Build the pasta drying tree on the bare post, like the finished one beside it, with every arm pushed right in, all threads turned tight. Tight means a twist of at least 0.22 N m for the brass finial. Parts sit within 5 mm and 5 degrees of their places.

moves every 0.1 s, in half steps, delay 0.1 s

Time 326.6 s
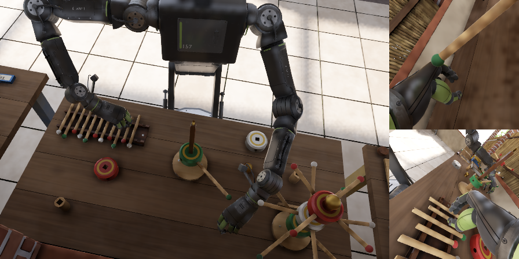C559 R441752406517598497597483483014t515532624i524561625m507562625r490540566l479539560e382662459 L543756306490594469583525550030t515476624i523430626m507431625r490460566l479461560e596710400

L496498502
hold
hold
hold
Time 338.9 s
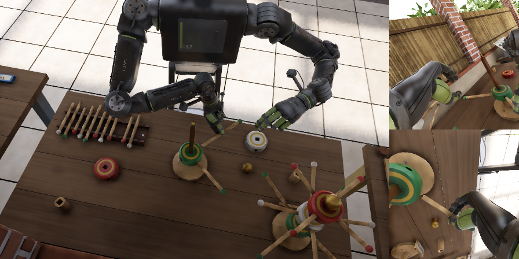C559 R539739391556556439481580557007t515537624i524559625m506559625r490542556l478542551e448702392 L565693370436568464550572548030t515476624i523430626m507431625r490460566l479461560e640701461

R493500494
R494498496
R495498498
R495498498
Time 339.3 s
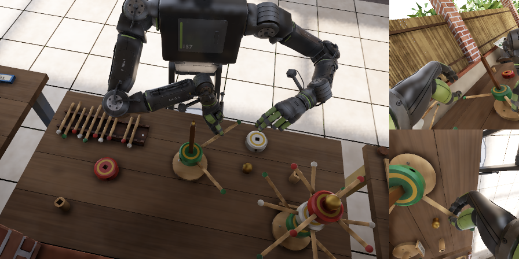C559 R538739390556556439482580557007t515537624i524559625m506559625r490542556l478542551e447701392 L565693370436568464550572548030t515476624i523430626m507431625r490460566l479461560e640701461

R495498498
R495498498
R495500498
R495500498
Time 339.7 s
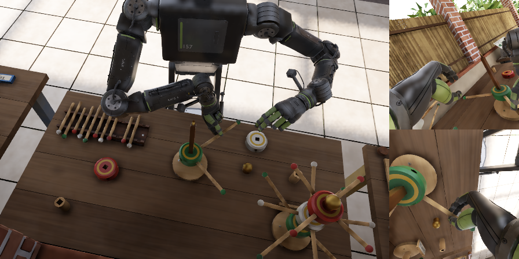C559 R537739389556556439482580557007t515537624i524559625m506559625r490542556l478542551e446701392 L565693370436568464550572548030t515476624i523430626m507431625r490460566l479461560e640701461

hold
hold
R499500503
R504502505
R504502505
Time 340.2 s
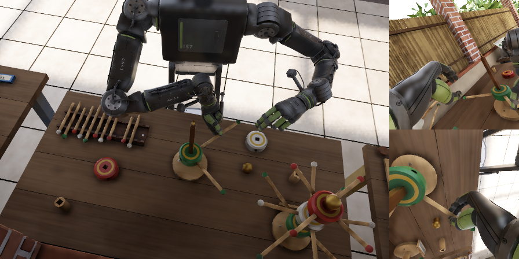C559 R537738389556556439482580557007t515537624i524559625m506559625r490542556l478542551e446701392 L565693370436568464550572548030t515476624i523430626m507431625r490460566l479461560e640701461

R502500504
Rt500510497i498494498m500494497r500501499
hold
hold
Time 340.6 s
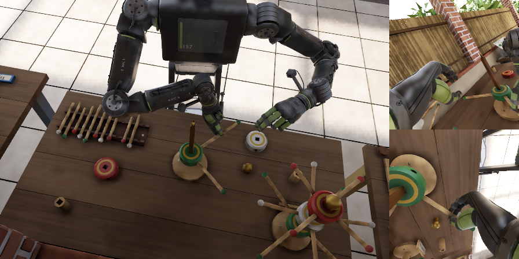C559 R537739389556556439481580557007t515536624i523559625m506559625r490543556l478542551e447701392 L565693370436568464550572548030t515476624i523430626m507431625r490460566l479461560e640701461

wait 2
R498500501t500505498i500497499m500497498
Rt500501500i501500500m500499500
R496500502t500498500i500502500m500502500
Rt500496500i499504500m500504500
hold
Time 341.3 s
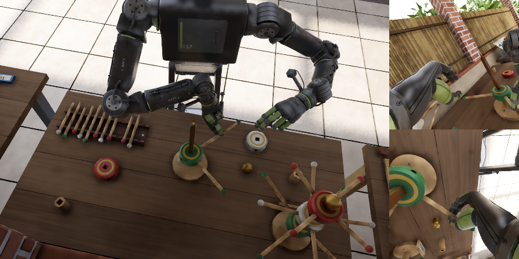C559 R537739390556556439481580557011t515534624i523560625m507560625r490543556l478542551e447701392 L565693370436568464550572548030t515476624i523430626m507431625r490460566l479461560e640701461

Rt500497500i500502500r500499501l500500501
Rt500498500m500502500r500498504l501498503
Ri501501500r500497505l501498505
Rr500499506l500499503
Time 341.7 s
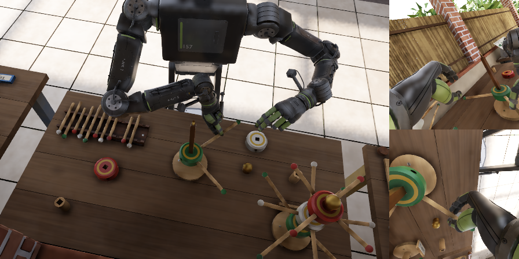C559 R537739390556556439482580557017t515531624i523563625m507563625r490541558l478540553e446701392 L565693370436568464550572548030t515476624i523430626m507431625r490460566l479461560e640701461

Rl500500502
Rr500499503l500500502
Rt500499500r500500502
Rt500494500i500506500m499506500r500500502 L498502501
R495498504r500500502l500500502 L498508501504500498500
